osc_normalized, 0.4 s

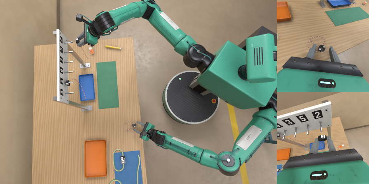R 395 -788 429, 53 -55 -64, -76 -65 -6, 29. L 583 -295 50, 13 -78 -61, -99 -16 -1, 46. Camera 568 -289 1261, -15 -11 -98, -58 82 0

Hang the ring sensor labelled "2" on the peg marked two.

[0.065, -0.066, -0.004, 0.002, 0.001, -0.059, 0.65, 0.010, -0.045, -0.051, 0.000, 0.000, 0.000, 0.17]
